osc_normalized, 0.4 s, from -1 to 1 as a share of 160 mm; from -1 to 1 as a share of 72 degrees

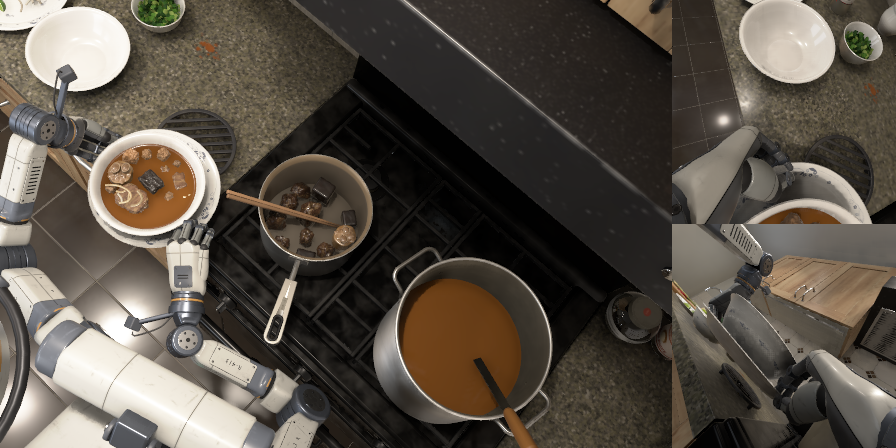R 348 262 90, 72 46 -52, 28 50 82, 0, tips 16 40 124, 22 53 125, 5 53 124, -13 49 122, -28 51 109. L 381 496 92, 53 -60 -60, -4 -73 68, 0, tips 15 -40 123, 21 -54 125, 3 -51 124, -12 -51 121, -28 -49 109. Camera 110 -116 1300, 35 14 -93, 66 -74 14

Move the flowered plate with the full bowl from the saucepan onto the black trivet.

[0.001, 0.001, -0.004, 0.000, 0.000, 0.000, 1.00, 0.000, 0.000, 0.000, 0.000, 0.000, 0.000, 0.000, 0.000, 0.000, 0.000, 0.000, 0.000, 0.000, 0.000, 0.000, 0.002, -0.005, -0.003, 0.000, 0.000, 0.000, 1.00, 0.000, 0.000, 0.000, 0.000, 0.000, 0.000, 0.000, 0.000, 0.000, 0.000, 0.000, 0.000, 0.000, 0.000, 0.000]
